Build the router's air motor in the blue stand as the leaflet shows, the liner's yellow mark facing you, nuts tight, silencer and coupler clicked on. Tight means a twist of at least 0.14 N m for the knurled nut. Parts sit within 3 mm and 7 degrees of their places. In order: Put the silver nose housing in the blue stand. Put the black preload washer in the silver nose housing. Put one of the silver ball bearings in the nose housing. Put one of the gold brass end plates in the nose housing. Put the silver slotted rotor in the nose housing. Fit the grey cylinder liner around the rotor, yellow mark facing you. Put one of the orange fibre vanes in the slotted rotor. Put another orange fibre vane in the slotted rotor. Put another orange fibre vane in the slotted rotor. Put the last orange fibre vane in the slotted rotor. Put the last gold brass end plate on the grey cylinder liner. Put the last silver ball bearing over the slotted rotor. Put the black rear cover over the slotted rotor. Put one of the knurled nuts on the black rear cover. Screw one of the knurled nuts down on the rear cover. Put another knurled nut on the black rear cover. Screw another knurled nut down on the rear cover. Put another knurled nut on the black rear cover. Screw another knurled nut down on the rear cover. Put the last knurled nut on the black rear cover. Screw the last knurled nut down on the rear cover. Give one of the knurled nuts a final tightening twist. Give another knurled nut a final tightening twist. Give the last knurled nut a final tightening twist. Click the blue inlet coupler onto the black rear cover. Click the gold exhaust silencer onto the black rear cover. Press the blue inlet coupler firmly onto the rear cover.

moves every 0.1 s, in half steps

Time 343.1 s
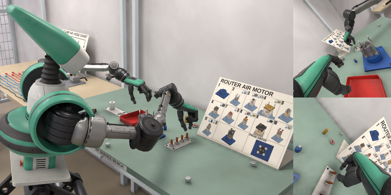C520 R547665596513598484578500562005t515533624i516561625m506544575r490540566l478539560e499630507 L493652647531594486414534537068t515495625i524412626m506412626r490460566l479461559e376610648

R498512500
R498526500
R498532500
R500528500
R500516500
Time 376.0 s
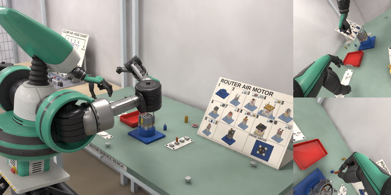C520 R503640622518598489553500585000t515540625i517554626m507544566r490541559l479540553e501601524 L441652661534594497406534507068t515495625i524412626m506412626r490460566l479461559e330611626

R498474487502468498500 L518474471500482500500
R498476481504458499500 L529476455500474500500
R498488479502452500500 L537484444500466502500
R499494482502452500500 L538490442502462500500
R499498484502456500500 L537494446500460498500
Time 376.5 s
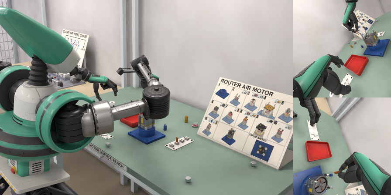C520 R503636618521598500514497599000t515540625i517554626m507544566r490541559l479540553e507603513 L450648648533594507408534481068t515495625i524412626m506412626r490460566l479461559e328610625

R499498485502460502500 L537496448500460500500
R498498487502462502500 L537496448500460500500
R499498484502452502500e512512472 L542502439500454498500
R500498478504440503500e512516470 L551506428502446498500
R501498474504434503500 L550508432502450498500
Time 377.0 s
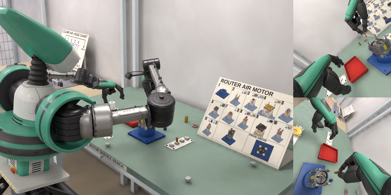C520 R503635614518598512468494594000t515540625i517554626m507544566r490541559l479540553e511607505 L461648631527594520424534445068t515495625i524412626m506412626r490460566l479461559e343614632

R503504472504432503500 L544514441500460498500e613524528
R502520478502448502500 L530520459500474500500
R498538487502470502500 L517522475502484500500
R497544495500486502500 L507516487500492500500
R498538498
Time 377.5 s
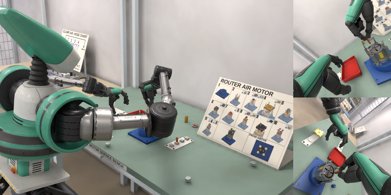C520 R503643610512597519438492578000t515540625i517554626m507544566r490541559l479540553e511615502 L467653624524594525436535432068t515495625i524412626m506412626r490460566l479461559e363619636

R498522500 L498500500500500502500
hold
R500500500 L500500500
Rt502506498r499501500
hold
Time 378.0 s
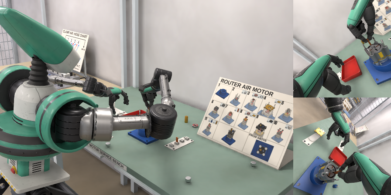C520 R503645610512598519439492579000t516540625i517554626m507544566r490541559l479540553e511616502 L467653624523594525435534432068t515495625i524412626m506412626r490460566l479461559e363619636

hold
hold
hold
hold
R498500498504500503500
R498500498506500503500
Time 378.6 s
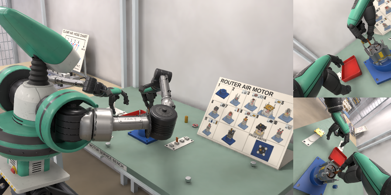C520 R503645610511597520439490579000t516540624i517554626m507544566r490542559l479540553e511617502 L467653624523594525435534432068t515495625i524412626m506412626r490460566l479461559e363619636

R498500498
hold
hold
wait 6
R500502500
R500504500502498500500
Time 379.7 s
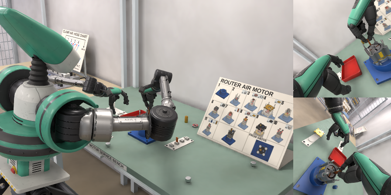C520 R502645610510597521439490578000t516540624i517554626m507544566r490542559l479540553e512617501 L467653624523594525435534432068t515495625i524412626m506412626r490460566l479461559e363619636

R500504498
R500504498
R500504500
R500504500
hold
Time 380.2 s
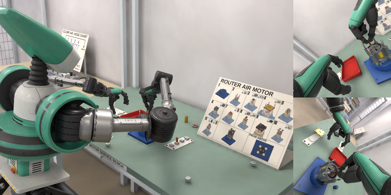C520 R502647610510597522438489578000t516540624i517554626m507544566r490542559l479540553e512618500 L467653624523594525435534432068t515495625i524412626m506412626r490460566l479461559e363619636

hold
hold
R498512500
R496522497
R498516498
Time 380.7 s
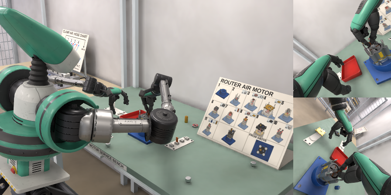C520 R502650610510597522438489578000t516540624i517554626m507544566r490542559l479540553e511620500 L467653624523594525435534432068t515495625i524412626m506412626r490460566l479461559e363619636

hold
Rt500505498i501493497
hold
Rt500504499i500495498
Rt500502500i500499500
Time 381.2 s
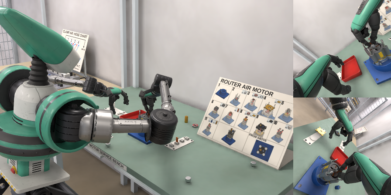C520 R502650610510597522438489578000t515539625i516554625m507544566r490542559l479540553e511620500 L467653624523594525435534432068t515495625i524412626m506412626r490460566l479461559e363619636

Rt501500500i500501501
Rt500499500i500502500
Rt500498500i500502500
Rt500498500i500503500
Rt500495500i499505500m500500501r500500501l500500501
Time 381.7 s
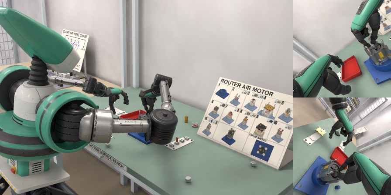C520 R502650610510597522438489578000t515537625i516557626m507544566r490542559l479540553e511620500 L467653624523594525435534432068t515495625i524412626m506412626r490460566l479461559e363619636

Rm500501503r500500502l500499502
Rm500501504l501498503
Rm500501504r500500502l501498503
Rr500500502
Rm499500502r500500502l500500502
Rm499500502r500500502
Rr500500502
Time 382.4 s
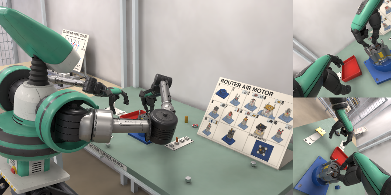C520 R502650610510597522438489578004t515533625i515561626m506545572r490541564l478538558e511620500 L467653624523594525435534432068t515495625i524412626m506412626r490460566l479461559e363619636

Rl501501501
R500498500m500499501r500500501
R500488500r500499501l500501501
R500478500l500500501
R498468500m500499501r500499501
R498460500
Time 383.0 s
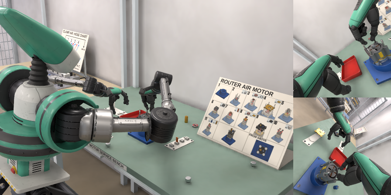C520 R502646610510597522438489578004t515533625i515561626m506544574r490540565l479539559e512618500 L467653624523594525435534432068t515495625i524412626m506412626r490460566l479461559e363619636

R500460500e501476504
R500468500
R500482500
hold
hold
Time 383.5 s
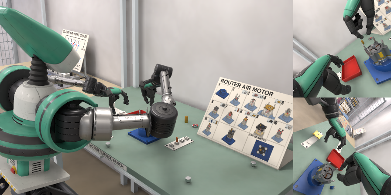C520 R502639610510597522438489578004t515533625i515561626m506543574r490540566l479539560e512615501 L467653624523594525435534432068t515495625i524412626m506412626r490460566l479461559e363619636

R514492489498512502500t500498500i500501500
R529486477496528501500
R545496466495544503500
R555510460493558505500
R555520460493566507500
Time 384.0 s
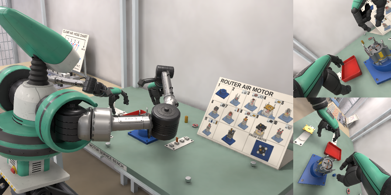C520 R511639603513598514466491594006t515531625i516561626m506543574r490540566l479539560e514613493 L467653624523594525435534432068t515495625i524412626m506412626r490460566l479461559e363619636

R550524463495568507500e506488456
R547526466495568507500e504488466
R545526468496568509500
R543530468496568509500
R545534468498568510500
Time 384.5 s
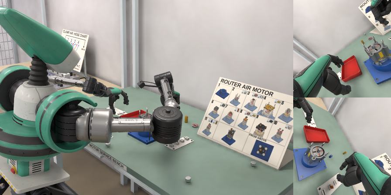C520 R524646593509600502529496596006t515531625i516561626m506543574r490540566l479539560e515611484 L467653624523594525435534432068t515495625i524412626m506412626r490460566l479461559e363619636

R545542468500568510500
R541550469500566508500
R533554476501556506500e500510502
R524556482501544506500
R512546490501526504500
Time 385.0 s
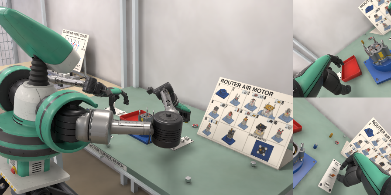C520 R534660586500600500575500566006t515531625i516561626m506543574r490540566l479539560e515615483 L467653624523594525435534432068t515495625i524412626m506412626r490460566l479461559e363619636

R501536496
R498520500
hold
hold
hold
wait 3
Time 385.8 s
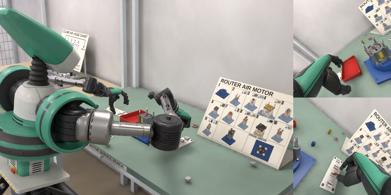C520 R535665585500600500578500563006t515531625i516561626m506543574r490540566l479539560e515617483 L467653624523594525435534432068t515495625i524412626m506412626r490460566l479461559e363619636

R496510499
R494524499
R496530499
R500528500
R500518500
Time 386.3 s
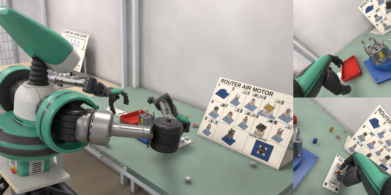C520 R534671585500600500578500563006t515531625i516561626m506543574r490540566l479539560e514619483 L467653624523594525435534432068t515495625i524412626m506412626r490460566l479461559e363619636

hold
hold
hold
Rt500507500i501494500
hold
Ri501494500
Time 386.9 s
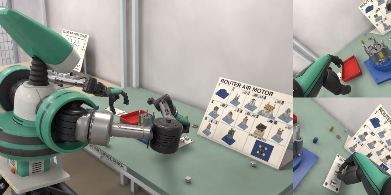C520 R534672585500600500578500563000t515537625i516556626m506543574r490540566l479539560e514620483 L467653624523594525435534432068t515495625i524412626m506412626r490460566l479461559e363619636

Rt500506500i501494500
R500494500t500506500i500495500
R500482500t500505498i500495498m500500499l500500499
R500474500t501506497i501493497m500500497r500500497l501500498
R500470500l501500497
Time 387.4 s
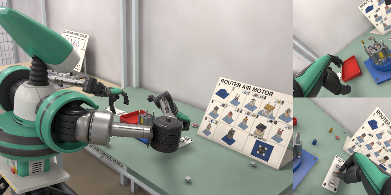C520 R534668585500600500578500563000t515537625i517551625m506543572r490540564l479539558e514619483 L467653624523594525435534432068t515495625i524412626m506412626r490460566l479461559e363619636

R500476500i501497498m500500497r500500497
R500488500i500499499m500500497r500500497l500500497
Ri500499499m500500497r500500497
hold
Ri500499499m500500497r500501498l500501499
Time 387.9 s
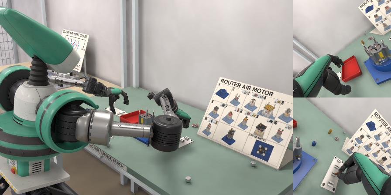C520 R534666585500600500578500563000t515537625i517551625m506543568r490540560l479539555e514618483 L467653624523594525435534432068t515495625i524412626m506412626r490460566l479461559e363619636

R496486501500496500500
R489466504500488500500
R475448512500472498500e503476496
R459440523502450498500e503474496
R447440531502434498500
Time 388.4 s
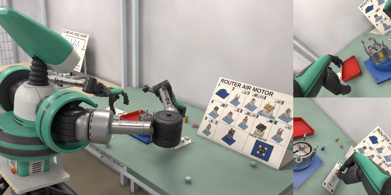C520 R527654589501600501557499582000t515537625i517551625m506543566r490541559l478540554e515614483 L467653624523594525435534432068t515495625i524412626m506412626r490460566l479461559e363619636

R445446530502428498500
R446454528504426501500
R448456529504426503500
R447458531504426503500
R445458532506426503500
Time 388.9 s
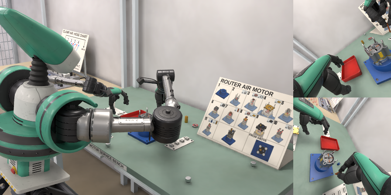C520 R512642597500600504491496600000t515537625i517551625m506543566r490541559l478540554e515612488 L467653624523594525435534432068t515495625i524412626m506412626r490460566l479461559e363619636

R438460535506426503500
R431462540504428503500e484494570
R438482535502442502500
R457518524502464500500
R477542512502482500500
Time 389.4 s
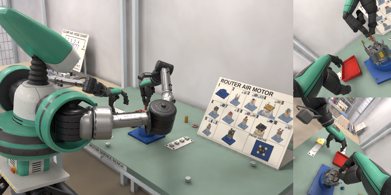C520 R497639606496600506444493582000t515537625i517551625m506543566r490541559l478540554e511613503 L467653624523594525435534432068t515495625i524412626m506412626r490460566l479461559e363619636

R493542503
R500530498
R500514498
hold
hold
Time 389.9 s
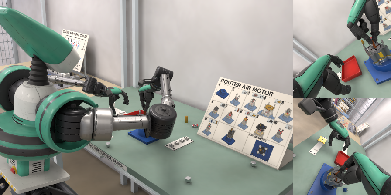C520 R497644606496600506443492582000t515537625i517551625m506543566r490541559l478540554e511617503 L467653624523594525435534432068t515495625i524412626m506412626r490460566l479461559e363619636

R500500500
hold
hold
hold
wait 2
R496502501494500497500
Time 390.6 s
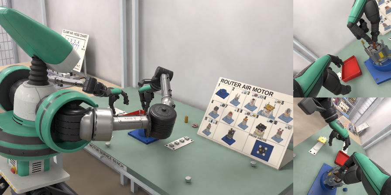C520 R497644606496600506443492582000t515537625i517551625m506543566r490541559l478540554e511617503 L467653624523594525435534432068t515495625i524412626m506412626r490460566l479461559e363619636

R491504502491502494500
R494502501495502495500
R498500500
hold
hold
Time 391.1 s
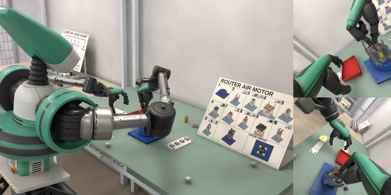C520 R496645606499600502443497582000t515537625i517551625m506543566r490541559l478540554e510615505 L467653624523594525435534432068t515495625i524412626m506412626r490460566l479461559e363619636

hold
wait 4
R500502500
R498504500498500500500
R498504500
R500504500
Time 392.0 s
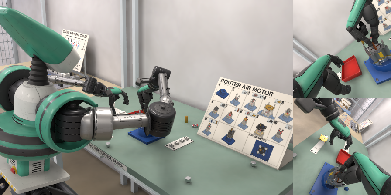C520 R496646606499600502443498582000t515537625i517551625m506543566r490541559l478540554e510616505 L467653624523594525435534432068t515495625i524412626m506412626r490460566l479461559e363619636

R500504500
R500504500
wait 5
R498498500
hold
hold
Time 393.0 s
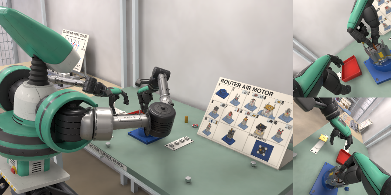C520 R496647606499600502443498582000t515537625i517551625m506543566r490541559l478540554e510616505 L467653624523594525435534432068t515495625i524412626m506412626r490460566l479461559e363619636

hold
R500506498
R500512500
hold
R500502500
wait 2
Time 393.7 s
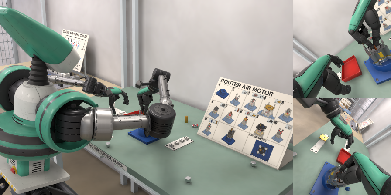C520 R496648606499600502443498582000t515537625i517551625m506543566r490541559l478540554e510617505 L467653624523594525435534432068t515495625i524412626m506412626r490460566l479461559e363619636

Rt501504499i500499500
Rt500499500i500501500
hold
Rt500498500i500501500
Rt500499500i499504501
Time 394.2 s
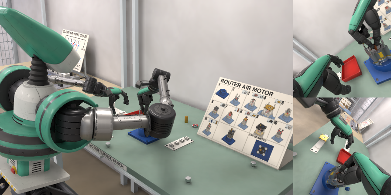C520 R496648606499600502443498582000t515534625i517550625m506543566r490541559l478540554e510617505 L467653624523594525435534432068t515495625i524412626m506412626r490460566l479461559e363619636

Rt500498499i499505501
Rt500494499i498514500m500500503r500500502l500500502
Ri498512500m500500505r500500503l500499504
Rt500497500i499507499m500500506r500500504
Rt501497501m500500505
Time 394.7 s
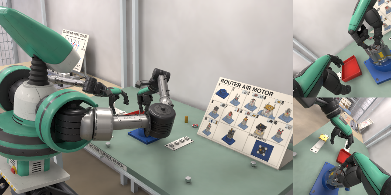C520 R496648606499600502443498582006t515531624i515561625m506543571r490541562l478539557e510617505 L467653624523594525435534432068t515495625i524412626m506412626r490460566l479461559e363619636

Rm500500502r500500502l501500502
Ri500499500m500500502r500500502
hold
Rt501497500
Rt501496500r500499501
R500490498
R500474498t501496501
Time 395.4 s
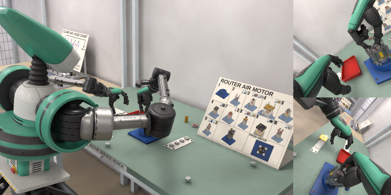C520 R496647606499600501443498582007t515530624i515561625m506543574r490540566l479539559e510616505 L467653624523594525435534432068t515495625i524412626m506412626r490460566l479461559e363619636

R500460498t501496501e502478500
R498454500t500500501e502474502
R500464500t499504500
R500482502t499506500
hold
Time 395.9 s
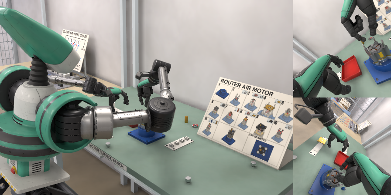C520 R496639606499600502443498582005t515532625i515560625m506543574r490540566l479539559e510612506 L467653624523594525435534432068t515495625i524412626m506412626r490460566l479461559e363619636

hold
hold
hold
R500484500
R500468500
R500464500
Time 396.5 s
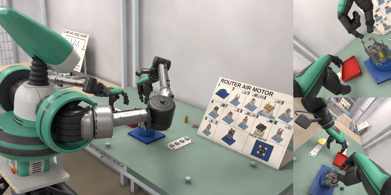C520 R496634606499600502443498582004t515533625i515560625m506543574r490540566l479539559e510610507 L467653624523594525435534432068t515495625i524412626m506412626r490460566l479461559e363619636

R500468500
R500480500
hold
hold
B500500501
B500500510
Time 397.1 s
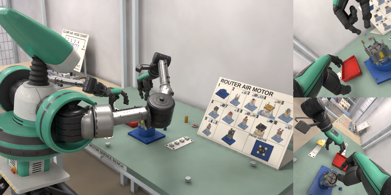C520 R496631607499600502443498582004t515533625i515560625m506543574r490540566l479539559e510609508 L466653624523594525436534431068t515495625i524412626m506412626r490460566l479461559e363619636

B499500526
B498500542
B498501554
B498501561
B498501563
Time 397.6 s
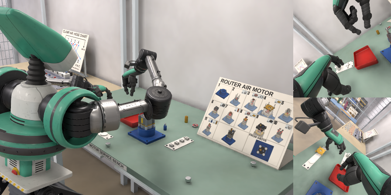C520 R476631623498600501429498570004t515533625i515560625m506543574r490540566l479539559e508609526 L444653635518594529450534421068t515495625i524412626m506412626r490460566l479461559e343619628

B498500559
B498500549
B498500534
B499500517
hold
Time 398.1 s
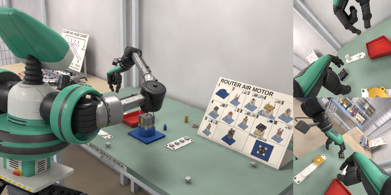C520 R460631632498600501420498560004t515533625i515560625m506543574r490540566l479539559e504609543 L426653639515594531460534415068t515495625i524412626m506412626r490460566l479461559e325619618

hold
hold
hold
R498498500
hold
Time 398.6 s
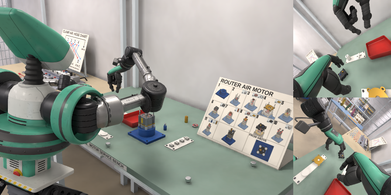C520 R460631632498600501420498560004t515533625i515560625m506543574r490540566l479539559e504609543 L427653640514594531460534415068t515495625i524412626m506412626r490460566l479461559e325619618

hold
R518494491502502500500 L505506483493508503500t500501500i500499500m500499500
R540488481502506502500 L511514463484516507500
R565494470503510505500 L516530450475526515500
R583506461505514507500 L521546445467536522500
